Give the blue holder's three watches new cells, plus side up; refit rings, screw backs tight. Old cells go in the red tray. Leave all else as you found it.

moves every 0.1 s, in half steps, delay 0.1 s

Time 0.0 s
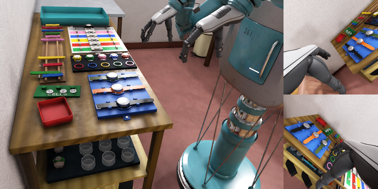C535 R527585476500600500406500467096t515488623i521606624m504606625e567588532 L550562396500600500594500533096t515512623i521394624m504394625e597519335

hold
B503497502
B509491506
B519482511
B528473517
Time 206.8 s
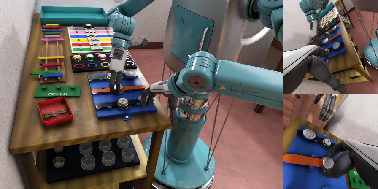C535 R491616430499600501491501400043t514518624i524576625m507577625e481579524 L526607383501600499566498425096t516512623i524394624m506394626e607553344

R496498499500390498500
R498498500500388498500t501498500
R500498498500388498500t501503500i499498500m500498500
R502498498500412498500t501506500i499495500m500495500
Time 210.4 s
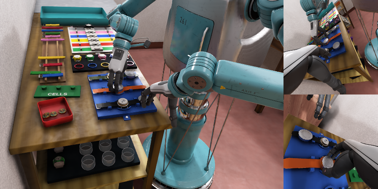C535 R490616430500600500465500406038t514520624i524573625m506573625e482580523 L526607383501600499566498425096t516512623i524394624m506394626e607553344

R500500500502486500500t501499500i500503500m500502500
R500500500502446500500t501499500i500503500m500503500
R500502500502410500500t500498500m500503500
R498500500500392500500i500501500
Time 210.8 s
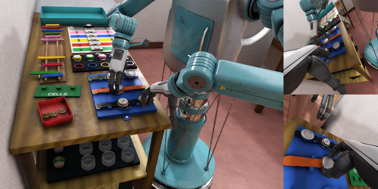C535 R491616430500600501485501401043t515518624i524577625m506576625e481579523 L526607383501600499566498425096t516512623i524394624m506394626e607553344

R498500500500388498500t500498500
R498498500500388498500t500498500i500501500m500501500
R498498500500386498500t500501500i500500501
R500498498500404498500t500505500i500496500m500496500
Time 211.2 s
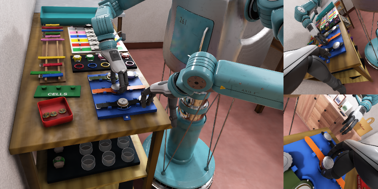C535 R490616430499600501568501427047t515516624i524578625m507578625e472567516 L526607383501600498566498425096t516512623i524394624m506394626e607553344

R502498498498434498500i500495500
R502498500500464500500t501500500i500495500m500496500
Rt500502500i500499500m500501500
R500500500500496500500t500508499i499498500m500498500
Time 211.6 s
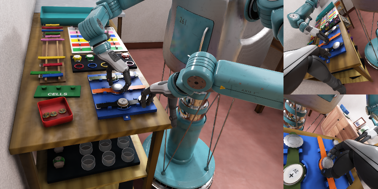C535 R490616430500600500588500452041t516518624i524573626m506574625e472566508 L526607383501600499566498425096t516512623i524394624m506394626e607553344

Rt500516498i499495499m500495499
Rt500519496i499492498m500493498
R500502498500504502500
R500502498500518502500t500518496i499491498m500492498
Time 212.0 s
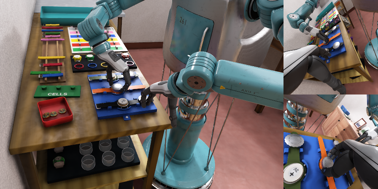C535 R490616430500600500588500453037t516521624i524572625m507573625e472566508 L526607383501600499566498425096t516512623i524394624m506394626e607553344

R500502498500540500500t500516497
R500502498500574500500i499492499m499493499
R500502500500600500500t500516497
R500502500498610500500t500515497i499494499m500495499e526538564
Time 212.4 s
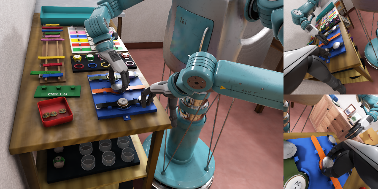C535 R490616430499600501556501417037t516520624i524572625m506573625e473568519 L526607383501600499566498425096t516512623i524394624m506394626e607553344

R500502500498612500500t500512498i500495499m500496499
R500502500500614502500t501510498i500496499e546560520
R500502500500610502500t501507499i500497499m500497499
R498502500498584500500t501502500i499499500m500499500
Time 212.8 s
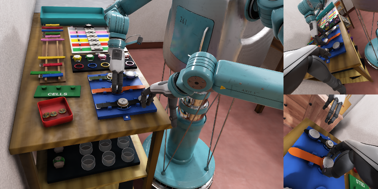C535 R490616430500600501490501401037t515521624i524572625m506574625e479576524 L526607383501600499566498425096t516512623i524394624m506394626e607553344

R498500500498550500500t500499500i499500500m500499500
R498500500500510502500t500499500i500501500m500501500 L500500500
R500500500502474502500t500499500i500502500m500502500
R500502502502434500500t500498500i500503500m500503500
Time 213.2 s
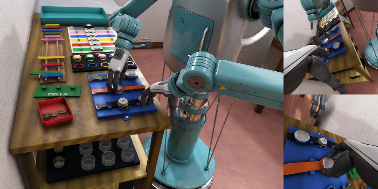C535 R490616429499600500464500407041t515518625i524573625m506575625e485583522 L526607383501600499566498425096t516512623i524394624m506394626e607553344

R500502502502404498500t500495500i500505500m500504500
R500500500500390498500t500496500
R498498500500388500500t500498500m500501500
R498498500500388500500
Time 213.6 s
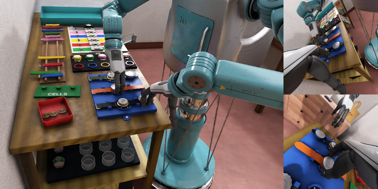C535 R490616430499600501540502408049t515515625i524578625m506579625e475570522 L526607383501600499566498425096t516512623i524394624m506394626e607553344

R500498498500388498500t500504500i500498500m500498500
R500498498498412498500t500506500i500495500m500495500
R502498498498444498500t500506500m500495500
R502500500500486500500t500501500i500495500m500495500
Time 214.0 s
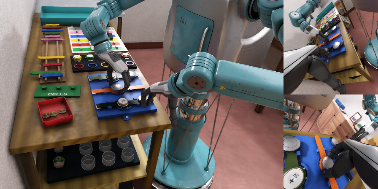C535 R490616430500600500584500446043t515518625i524575625m506576625e473567511 L526607383501600499566498425096t516512623i524394624m506394626e607553344

R500500498500524500500t500504499i500499500m500500499
R500502500500566500500t500511498i499497500m500498499
R500502500500596500500t501518496i499495499m500495498
R502500500500608500500t502518496i499493498m500493498e522536565
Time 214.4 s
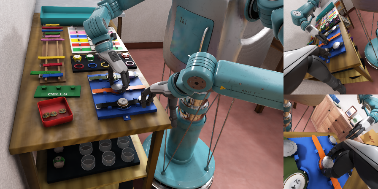C535 R490616430499600501567501426039t515520624i524573625m506574625e473568514 L526607383501600499566498425096t516512623i524394624m506394626e607553344

R502500500500610500500t502518496i499490498m500491498e538552547
R502500500498614500500
R500500500498614502500t502515497i499492498m500493498
R500498498498590502500t501506499i500497499m500497499
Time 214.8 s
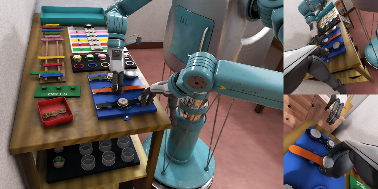C535 R490616430500600501493501400037t515521624i524573625m506573625e479576524 L526607383501600499566498425096t516512623i524394624m506394626e607553344

R498498498498558500500t500499500i500501500m500501500
R498498500500518500500i500502500m500502500
R500500500502482500500t500499500i500503500m500502500
R500500500502440500500t501499500i500503500m500502500
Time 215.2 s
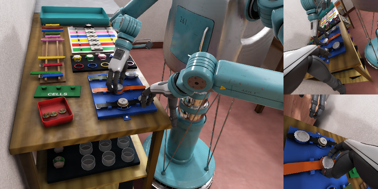C535 R490616429500600500463500407041t514519624i524575625m506575625e486583522 L526607383501600499566498425096t516512623i524394624m506394626e607553344

R500502500502406500500t500497500i500503500m500503500
R498500502500392500500t500498500
R498500500500390498500t500498500m500501500
R500498498500388498500t500498500
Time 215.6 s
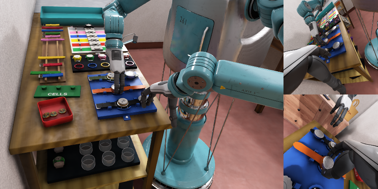C535 R490616430499600501536501407046t515517624i524578625m506578625e476572522 L526607383501600499566498425096t516512623i524394624m506394626e607553344

R500498498500386498500t500501500i500499500
R500498500500406498500t500505500i500495500m500496500
R500498500498438498500
R500500500500478500500t500504500i500496500m500496500
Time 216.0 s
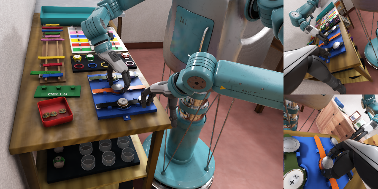C535 R490616430500600500583500444042t515518624i524575625m506576625e473567512 L526607383501600499566498425096t516512623i524394624m506394626e607553344

R500502498500516500500t500501500i500501500m500501500
R500502500500556502500t501508499i499498500m500498500
R500502500500590502500t501516497i499495499m500494498
R502500502500608500500t502518496i499492499m500493498
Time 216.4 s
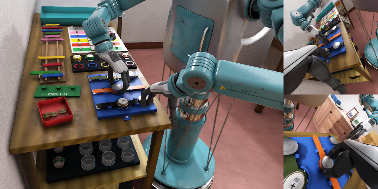C535 R490616430499600501563502422038t515521624i524574625m506574625e474569517 L526607383501600499566498425096t516512623i524394624m506394626e607553344

R502500500498612500500t501518496i499490498m500492498
R502500498498612500500e534548531
R500500498498614500500t502516497
R498498498498596500500t501508499i499496500m500496500
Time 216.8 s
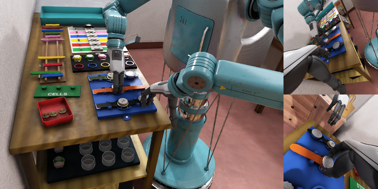C535 R490616430500600501488501401037t514521624i524573625m506573625e480577524 L526607383501600499566498425096t516512623i524394624m506394626e607553344

R498498498498566500500t501500500i500501500m500501500
R500498498500526500500t501500500i500502500
R500500500502490500500t501499500i500503500m500502500
R500500500502448500500t501499500i500503500m500502500
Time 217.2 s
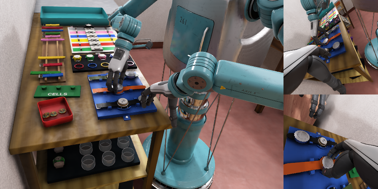C535 R490616429500600500462500408040t514519624i524575625m507575625e484582522 L526607383501600499566498425096t516512623i524394624m506394626e607553344

R500502500502412500500t501498500i500503500m500503500
R498502502500394500500t500498500
R498500500500390498500
R498498500500388498500t500498500
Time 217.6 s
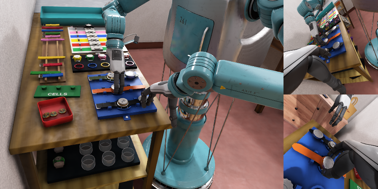C535 R490616430499600501532501405046t515517624i524578625m507578625e475571522 L526607383501600498566498425096t516512623i524394624m506394626e607553344

R498498498500386498500
R500498498498400498500t501505500i500495500m500495500
R500498498498430498500
R500500500500470500500
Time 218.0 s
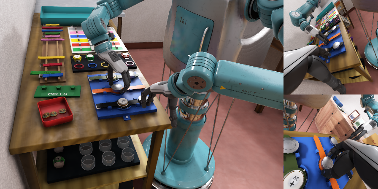C535 R490616429500600500585500447041t516518624i524574625m507574625e472566510 L526607383501600499566498425096t516512623i524394624m506394626e607553344

R502500500500508500500t500502500i500501500m500501500
R502502500500548502500t500509498i499498499m500498499
R500502500500586502500t500516497i499494499m500494498
R500500500500606500500t501518496i499492499m500493498e513524570
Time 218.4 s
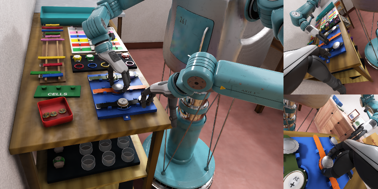C535 R490616430499600501566501424038t516521624i524574625m507574625e473567516 L526607383501600499566498425096t516512623i524394624m506394626e607553344

R500500500498610500500t501517496i499491499m499492498e529544556
R500500500498612500500t502517496m499491498
R500500498498614500500i499491498
R500500498498602500500t501510498i499495499m500496499
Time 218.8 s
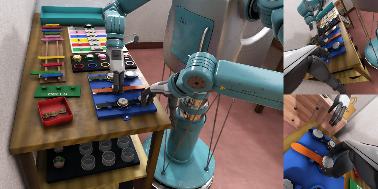C535 R490616430499600501502501400037t515521624i524573625m506573625e477574524 L526607383501600499566498425096t516512623i524394624m506394626e607553344

R500498498498572500500t500501500i500499500m501500500
R500498500500540500500t501500500i500501500m501501500
R500500500502516500500t501500500i500502500m500501500
Rt501499500i500503500m500502500
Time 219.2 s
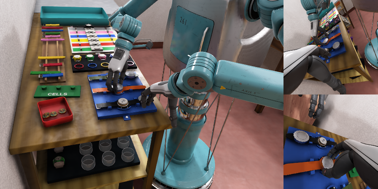C535 R490616430500600500458500409040t514519624i524574625m507574625e484583522 L526607383501600499566498425096t516512623i524394624m506394626e607553344

Rt501498500i500503500m500503500
Rt501494500i500505500m500505500
hold
hold
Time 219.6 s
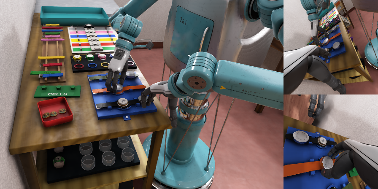C535 R490616429500600500458500409048t515515624i524578625m507579625e485583521 L526607383501600499566498425096t516512623i524394624m506394626e607553344

Rt500499500m500501500
R500500500500498500500
R500498500500490500500
R498498500500468500500
R500500500500436500500
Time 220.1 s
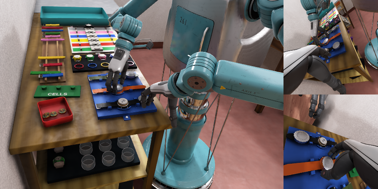C535 R491616429500600500463500407052t515513624i524580625m507580625e483581523 L526607383501600499566498425096t516512623i524394624m506394626e607553344

R500502500500410500500
R500500500500400500500
R498498500500400498500
R498498500500400498500
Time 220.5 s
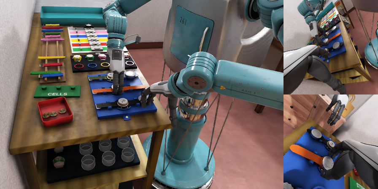C535 R491616430499600501516501401052t515513624i524580625m507580625e477573524 L526607383501600499566498425096t516512623i524394624m506394626e607553344

R500498500500418498500
R500498498498454500500
hold
hold
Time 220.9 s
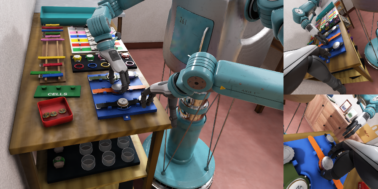C535 R490616429500600500566500424052t515513624i524580625m507580625e473568517 L526607383501600499566498425096t516512623i524394624m506394626e607553344

hold
R500500500500492500500t500503500i500498500m500498500
R502500500500486500500t500508500i500492500m500492500
R500500500502490500500t500504500i500495500m500495500
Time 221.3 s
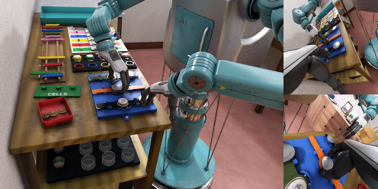C535 R490616429499600500569500427049t515515624i524579625m507579625e473568516 L526607383501600499566498425096t516512623i524394624m506394626e607553344

R500502500t500505500i500498500m500498500
Rt501511498i499497499m500497499
Rt501519496i499492499m500493498
Rm500492498
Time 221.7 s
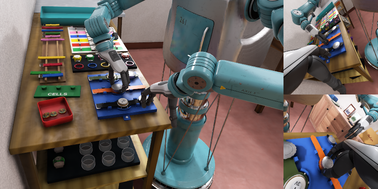C535 R490616430499600501571501429037t515521624i524573625m507574625e473567515 L526607383501600499566498425096t516512623i524394624m506394626e607553344

Rt501517497i499492499m500492498
hold
R502502500500506500500t502527492i499487497m499488496
R502502500498520500500t503536487i498483495m499483494
R500504498498530500500t504537486i498483495
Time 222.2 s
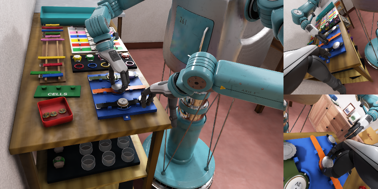C535 R490616430499600501568501427036t515522624i524572625m506573624e473567515 L526607383501600499566498425096t516512623i524394624m506394626e607553344

R500504498500536498500t504537486i498482495m500483494
R500508500500528498500t504533489i498484496m500485495
Rt503526492i498487497m500487496
R502510500500504500500t503522494i498491498m500490497
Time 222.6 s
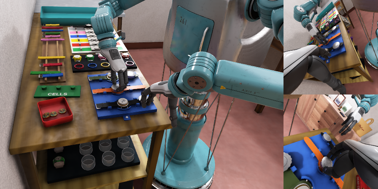C535 R490615430500600500552500415031t515525623i524570624m506571625e473568519 L526607383501600499566498425096t516512623i524394624m506394626e607553344

Rt502517496i499493499m500492498
Rt502512498i499496500m500495499
R500500500500500500500t502507499i499499500m500498499
Rt502504500i499500500m500499500
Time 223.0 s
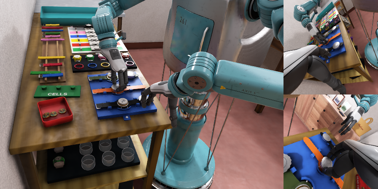C535 R490615429499600500551501414032t514523624i524570625m506571625e473569520 L526607383501600499566498425096t516512623i524394624m506394626e607553344

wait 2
R500500500t501505499i500499500
hold
Rt501507499i500497500m500498500
Rt501506499
R500500500m500497499
Rt501506499
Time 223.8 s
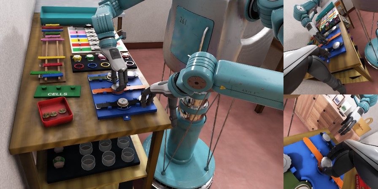C535 R490614429499600500551501414032t515524624i523570625m506571625e473568520 L526607383501600499566498425096t516512623i524394624m506394626e607553344

Rt500506499
hold
hold
R500510500500516498500
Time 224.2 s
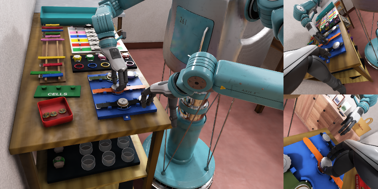C535 R490614429499600500551501414029t515526624i523570625m506570625e473568520 L526607383501600499566498425096t516512623i524394624m506394626e607553344

R500516500500536498500t500501500i500499500m500499500
R500516502500562500500t500498500i500501500m500500501
R500516502500582500500t501497501m500501501
R500516502500594500500t501496501
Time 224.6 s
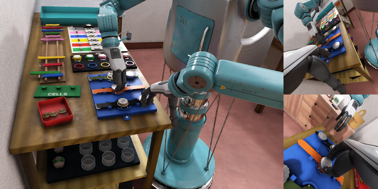C535 R490614429499600501529501404029t514526623i524569625m506570625e474570522 L526607384501600499566498425096t516512623i524394624m506394626e607553344

R500516502498592500500t502493502i500504501m500504500
R500514502498566500500t502486501i500510500m500510499
R502514502498538500500t503490502i500506500m500504500
Rt504485501i500506500m500505500
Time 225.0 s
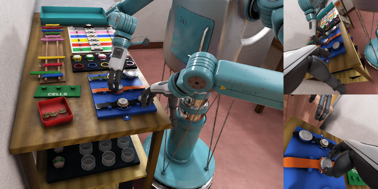C535 R490614429499600501472500404037t512523624i524574626m506575625e481578523 L526607383501600499566498425096t516512623i524394624m506394626e607553344

R504510503500506498500t505486501m500503500
Rt505485500
Rt501496500
Rt499504500
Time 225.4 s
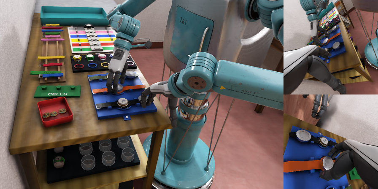C535 R490616430500600501465501406057t517507625i524580626m506580625e482580522 L526607383501600499566498425096t516512623i524394624m506394626e607553344

Rt498507500
hold
R500500500500498500500
R500500500500492500500
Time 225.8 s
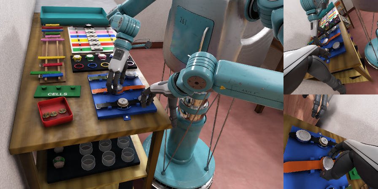C535 R490616429500600500465500406053t515512625i524580626m506580625e482580522 L526607383501600499566498425096t516512623i524394624m506394626e607553344

R498498500500480500500
R500498500500452500500
R500500500500424500500
R500500500500410500500
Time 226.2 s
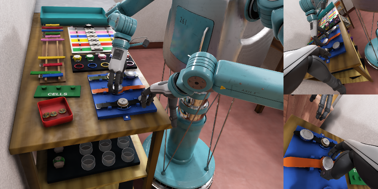C535 R490616430500600501481501402053t515513625i524580626m506580625e480577524 L526607383501600499566498425096t516512623i524394624m506394626e607553344

R498498500500408500500
R498498500500406498500
R500498498500410498500t500502500i500497500m500497500
R502498498498436498500t500508500i500491500m500492500
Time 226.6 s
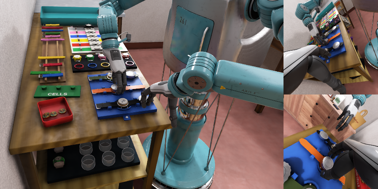C535 R490616430499600501545501411053t515513625i524580626m506580625e473568521 L526607383501600499566498425096t516512623i524394624m506394626e607553344

R502500500498464500500t500511500i500489500m500489500
R500500500500486500500t500505499i500498499m500498499
R500500500t501515497i499495498m500495498
R500502500t502529492i499488497m500488496
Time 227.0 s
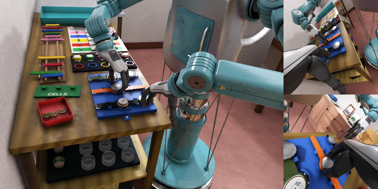C535 R490616430500600500571500430039t516518625i524572626m506573625e472566515 L526607383501600499566498425096t516512623i524394624m506394626e607553344

Rt503536488i498483496m499484495
hold
Rt502535487i498481495m500482494
Rt502529490i499485496m500484495
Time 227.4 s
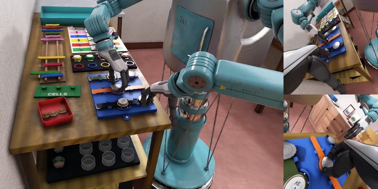C535 R490615430500600500571500429031t516524624i523569625m505571624e472566515 L526607383501600498566498425096t516512623i524394624m506394626e607553344

R500510500500506500500t502527491m500485495
R502512500500520500500t501522493i499490497m500488496
R500514500500530500500t501517496i499493499m500491497
R500514500500536500500t502512497i499496499m500493498
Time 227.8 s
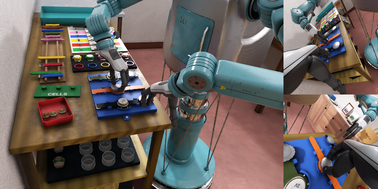C535 R490614429499600500566500425027t515526623i524566624m506570625e472566516 L526607383501600499566498425096t516512623i524394624m506394626e607553344

R498514500500528500500t502508499i499498500m500495499
R498514502500516498500t502505499i499500500m500497499
Rt502503500i499501500
Rm499498499
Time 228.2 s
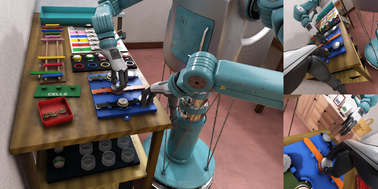C535 R491614429499600500552500414027t513525623i524566624m507570625e472567519 L526607383501600499566498425096t516512623i524394624m506394626e607553344

R498514502500500500500
hold
hold
R500514502500510500500
